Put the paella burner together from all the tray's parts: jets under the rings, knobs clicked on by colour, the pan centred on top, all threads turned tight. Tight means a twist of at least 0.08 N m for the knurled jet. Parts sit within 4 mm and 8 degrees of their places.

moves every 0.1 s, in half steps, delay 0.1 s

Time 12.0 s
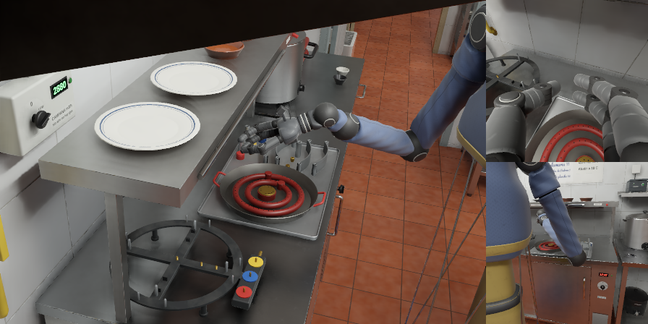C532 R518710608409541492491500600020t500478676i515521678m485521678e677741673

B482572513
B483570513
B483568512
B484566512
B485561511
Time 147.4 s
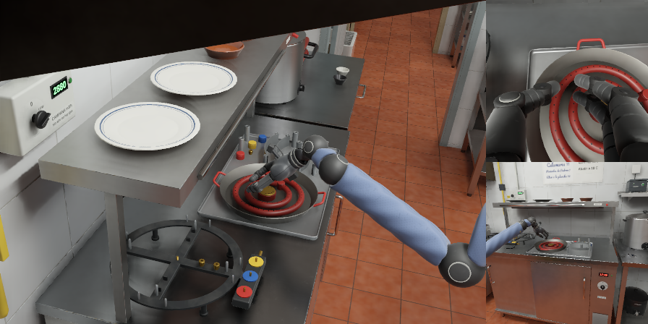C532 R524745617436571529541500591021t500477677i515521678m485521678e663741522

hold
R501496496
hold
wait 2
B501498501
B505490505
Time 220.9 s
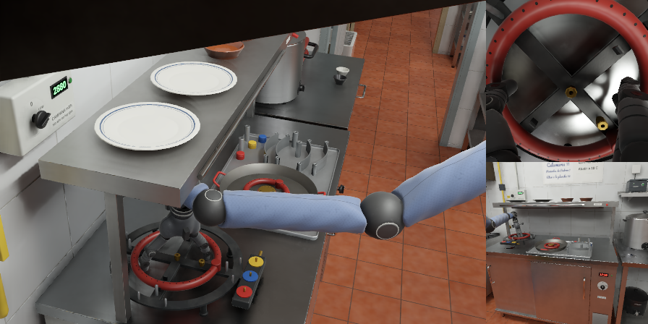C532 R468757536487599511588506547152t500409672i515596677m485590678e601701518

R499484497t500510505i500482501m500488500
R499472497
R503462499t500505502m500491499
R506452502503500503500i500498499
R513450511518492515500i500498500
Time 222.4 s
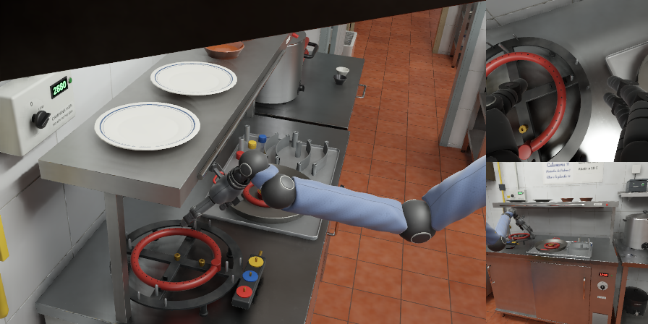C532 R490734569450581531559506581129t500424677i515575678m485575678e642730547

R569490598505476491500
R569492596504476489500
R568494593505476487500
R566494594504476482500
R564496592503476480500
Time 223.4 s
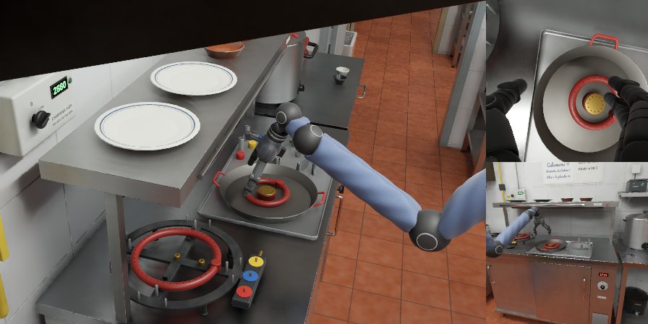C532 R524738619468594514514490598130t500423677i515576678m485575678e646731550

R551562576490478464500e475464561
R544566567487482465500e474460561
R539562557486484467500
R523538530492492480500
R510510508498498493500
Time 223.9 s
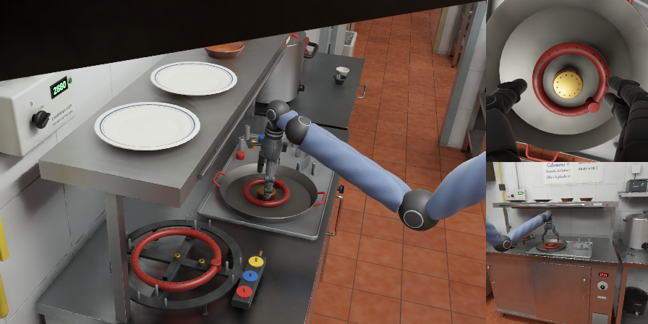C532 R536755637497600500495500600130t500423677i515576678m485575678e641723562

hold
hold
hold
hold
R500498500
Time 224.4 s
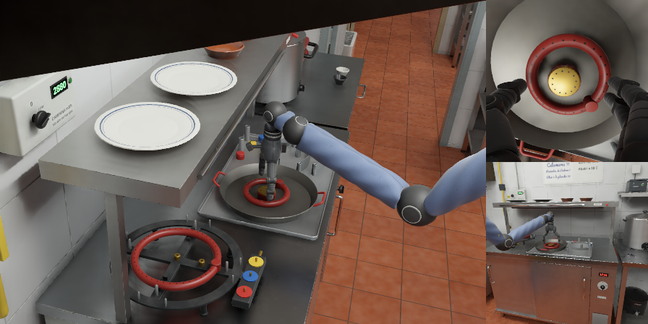C532 R536756637498600500494500600130t500423677i515576678m485575678e641723563

R499498497
hold
hold
R503496499
hold
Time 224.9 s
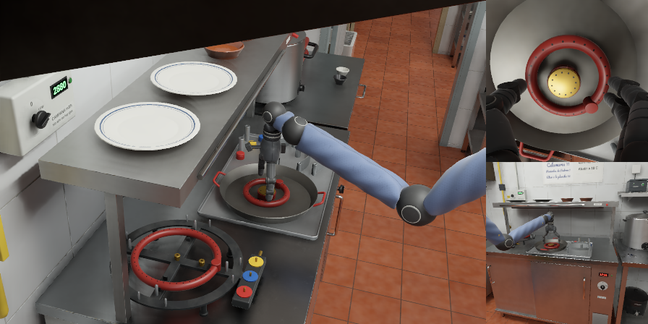C532 R536756637498600500495500600130t500423677i515576678m485575678e641723563

Rt500497499i500502499m500503499
Rt500486497i500513497m500514497
Rt500475491i500529491m500529490
Rt500467485i500537485m500537484
Rt500472484i500530484m500531484
Rt500482489
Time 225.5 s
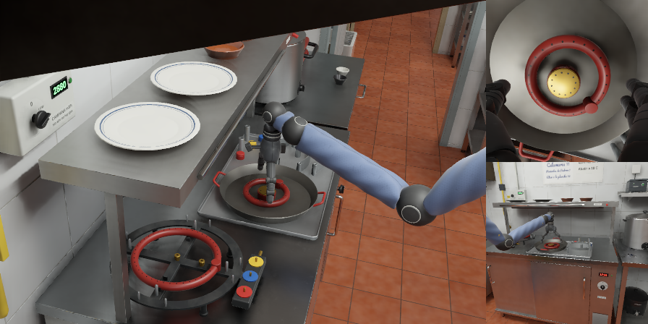C532 R536756637498600500495500600152t500390663i515611665m485611665e641723563

Rt500490493i500508495
Rt500496497
hold
R503502499t500511510i500489507m500490506
R503512499t500514512i500486509m500487509
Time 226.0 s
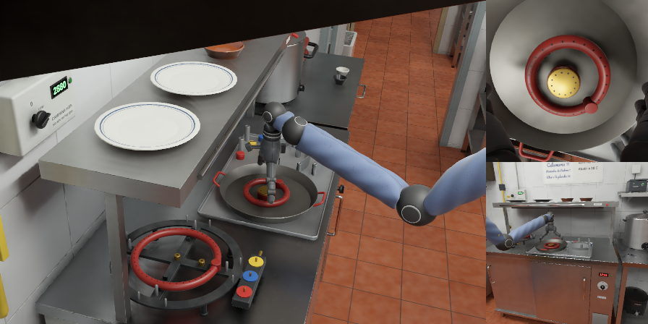C532 R536756638498600500495499600152t500382658i515617661m485617661e641723563

R503520499t500515511m500487508
R502522501t500509506i500492505m500491506
R502520501t500507504i500493504m500493504
R503518499t500503502i500494504m500496503
R503514497t500503502i500495503m500496503
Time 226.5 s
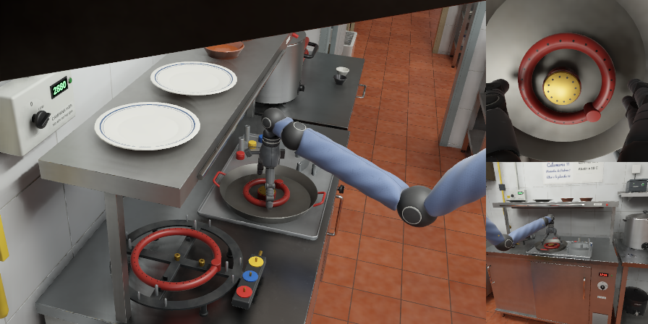C532 R535763638498600500494500600152t500399671i515602671m485602671e641724562

R503510497t500502502i500496503
R503504499t500503502i500496503m500496503
Rt500502501i500498501m500497501
Rt500512505i500490504m500489505
Rt500503501i500497501m500497501
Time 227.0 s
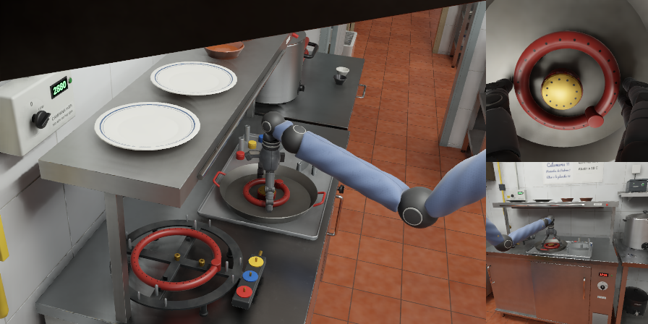C532 R536765638498600500494500600152t500404674i515596675m485596674e642724562

Rt500510504i500492503m500492503
Rt500495498i500504499m500503499
Rt500494498
R503496497t500493497m500505498
Rt500497499m500502499
Rt500501500m500501500
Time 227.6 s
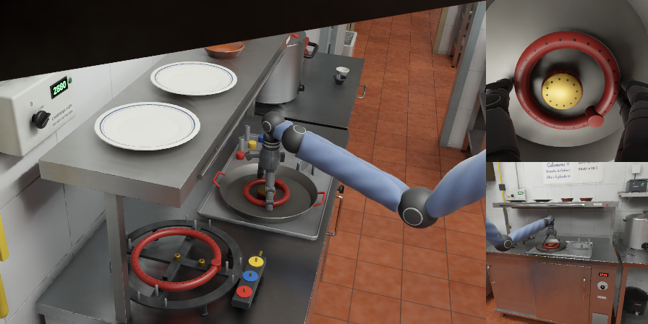C532 R536765638498600500495500600152t500401673i515596675m485597674e642724562

Rt500501501
hold
Rt500506503i500495502m500496502
Rt500507503i500494503m500495503
Ri500495503m500495503
Ri500497502m500495502
Ri500496501m500494501
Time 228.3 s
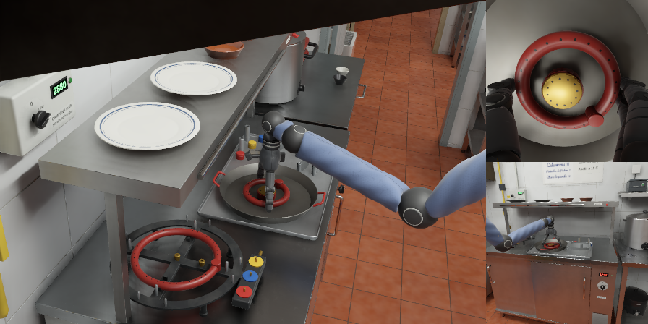C532 R536765638498600501495499600152t500407676i515592677m485592677e642724562

Rt500496499i500494501m500499501
Rt500499500i500498501m500501500
Rt500517506i500488504m500489504
Rt500535509i500474507m500474507
Rt500548509i500462508m500463508
R503496499
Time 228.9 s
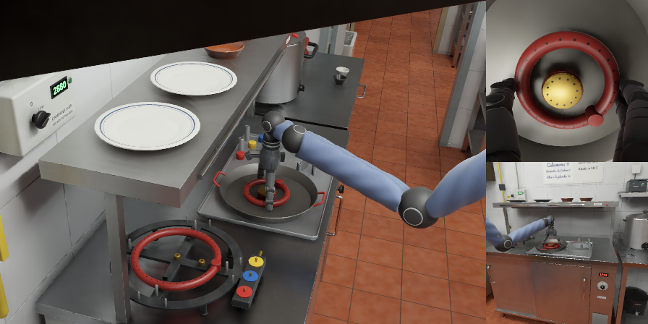C532 R536764638498600500495499600152t500410677i515589678m485590678e642724562

R503488499t500547507i500461507m500463508
R503478499
R503464499
R501454496
R500452487500504500500
R497456478503508499500
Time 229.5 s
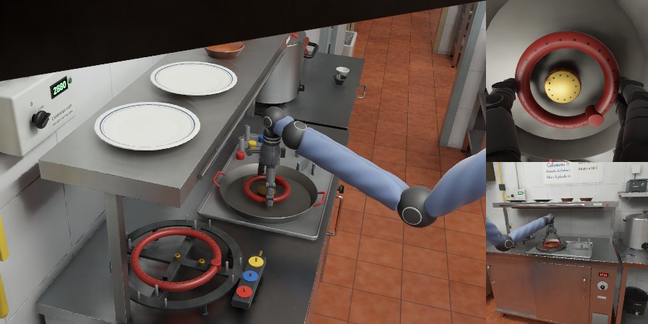C532 R536758637498600500495499600152t500410677i515588678m485590678e641724562

R496456469503512499500
R498454465502512501500
R497438450503514503500
R494426434504516508500
R483428419505514510500
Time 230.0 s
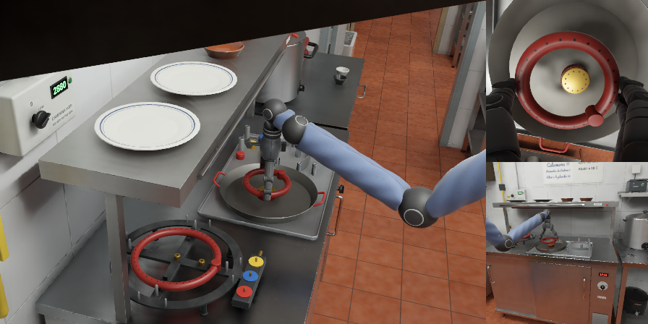C532 R534746628497600504507497600152t500410677i515588678m485590678e643725561

R472442413503512510500
R464466406499510508500
R461484403497510508500
R462492399496510505500
R464490400499510504500
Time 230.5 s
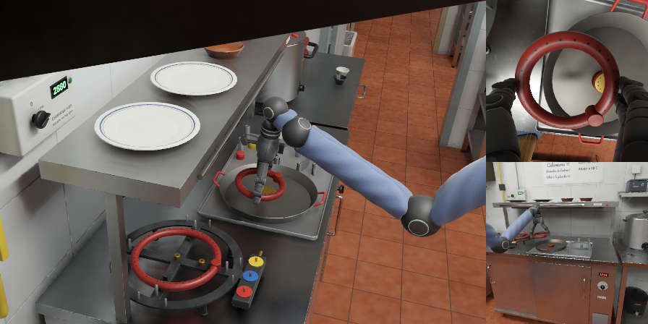C532 R526737604489599506518496598152t500410677i515588678m485590678e642728553

R465492398499512504500
R468492397497514503500
R467490398497514503500
R467490398497514503500
R466486396497514503500e474496461
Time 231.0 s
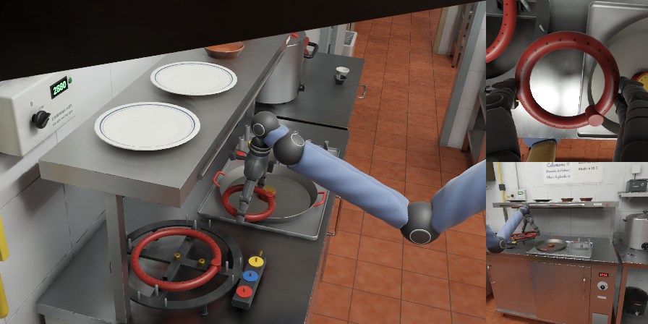C532 R516736577488599506530498595152t500410677i515588678m485590678e639728547

R465482398494516504500
R465476402491516507500
R464470406488516510500
R453472423482516519500
R440480442478516530500
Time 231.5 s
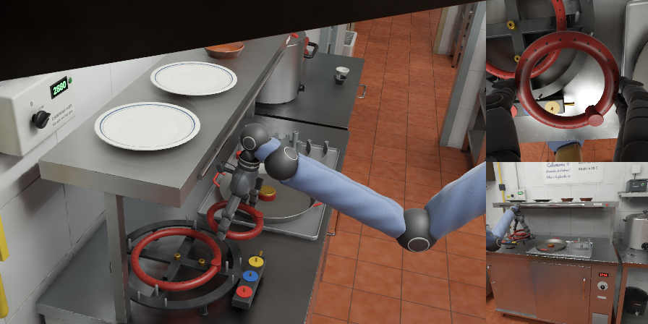C532 R506732551482598500544508590152t500410677i515588678m485590678e632727534

R429490455480516537500
R424496464483518541500
R422502469489522541500
R425506473499526538500
R428510469511532534500
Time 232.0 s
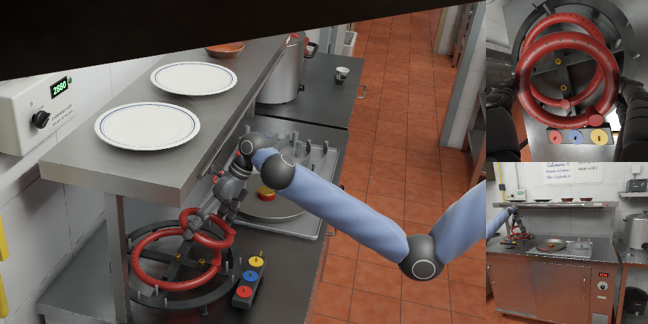C532 R485732541450586491550538578152t500410677i515589678m485590678e629726501

R437510468521534529500
R457506467529530515500e503506533
R476502472532524501500
R486502474533520491500
R488504474528518487500
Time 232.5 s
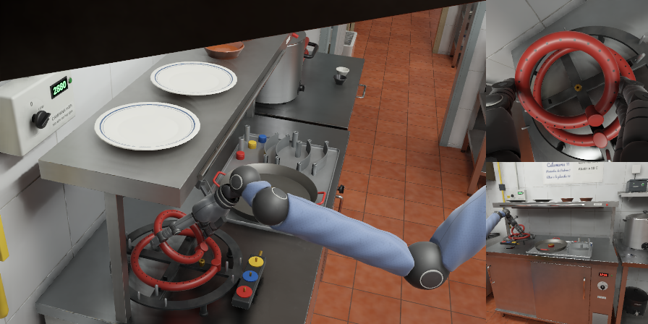C532 R472734533440577522565530570152t500410677i515589678m485590678e627725513

R490502475522518480500
R492502476517518472500
R491500478514516469500e389382536
R497510497500524466500e402386524
R505528527478538462500e424408498
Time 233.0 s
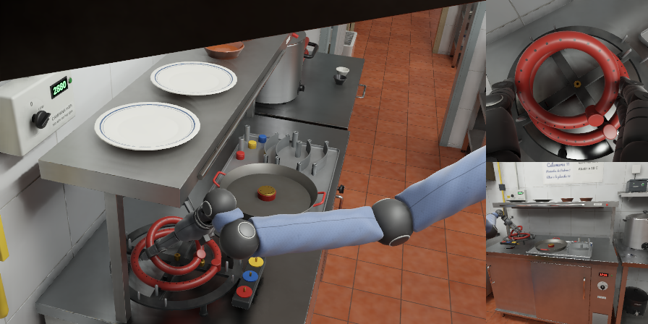C532 R469738528462581545579503561152t500410677i515588678m485590678e602701527

R508532541461540462500e444434467
R507524528453520470500
R502512513450500480500
R500506513450492484500t500546507i500460507m500462508
R498504510460492487500
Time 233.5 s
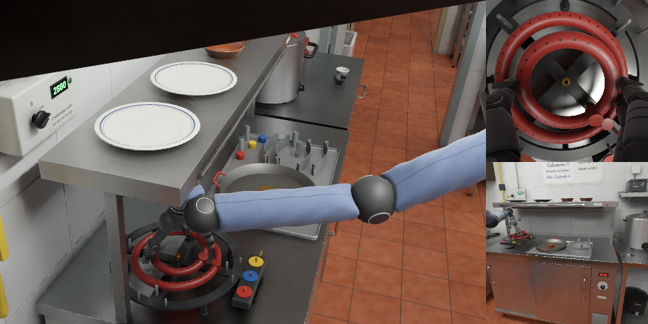C532 R470747536495599516589497546152t500410677i515588678m485590678e593690520

R501500503479496494500
hold
hold
hold
R502490505499498502500
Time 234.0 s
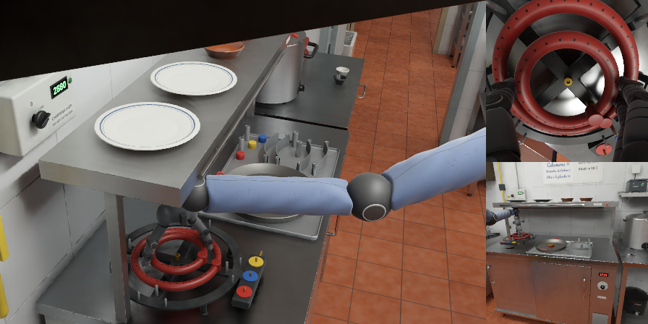C532 R469749536499600502588500548152t500410677i515588678m485589678e592688519

R501492509
R502498507
R503506503500500500500
R504512499
R505512498
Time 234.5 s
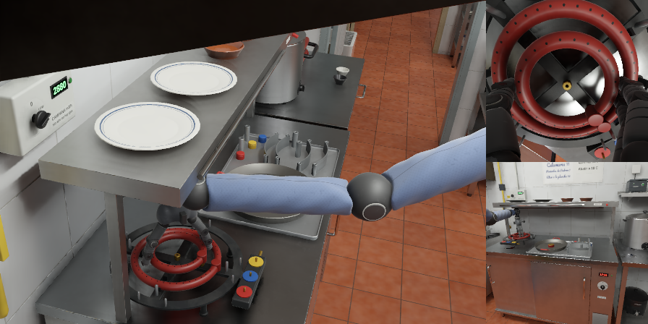C532 R469750538499600501587501549152t500409677i515588678m485589678e592687518

R505508498
R505502498
R504496499
hold
hold
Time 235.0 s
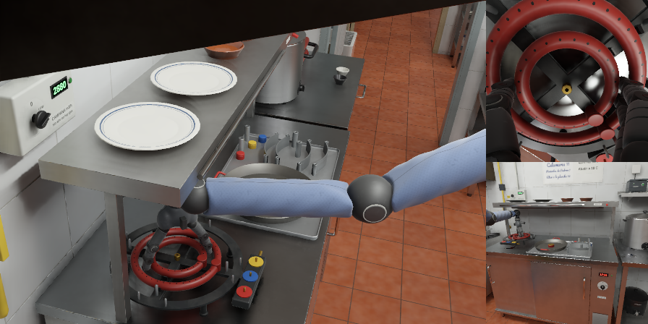C532 R469754538499600501587501549152t500409677i515588678m485589678e592688517

R503496499t500523506i500480505m500482505
Rt500499500i500500501m500500501
Rt500499500i500501500m500501500
R504494499t500498499i500503499m500503499
Rt500499500
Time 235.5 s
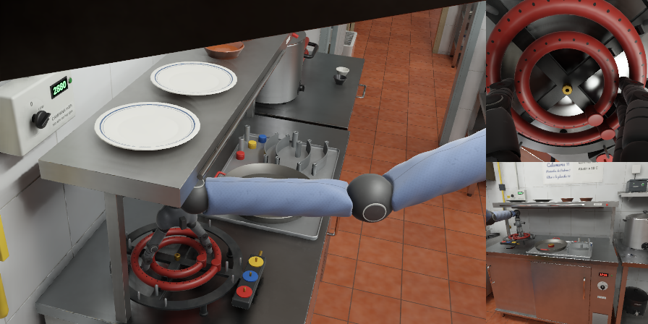C532 R469753538499600501587501549152t500406676i515590678m485591678e591687517

hold
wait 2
R504492499
R505484498
R504474499m500502499
R504468499m500501499
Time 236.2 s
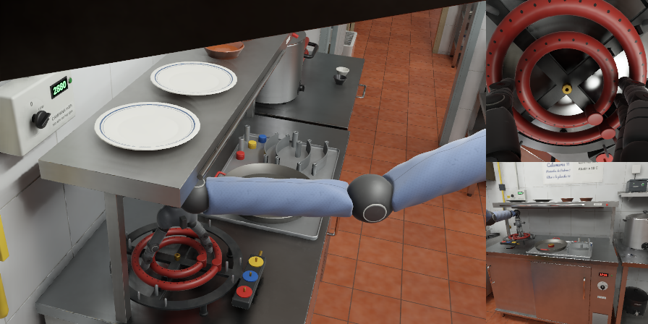C532 R469752537498600501587501549152t500406676i515592677m485592677e592687518

R503470497515494505500
R499480491538482518500m500499500
R513480494550472527500i500501500
R538468507545468529500
R561466525532470529500
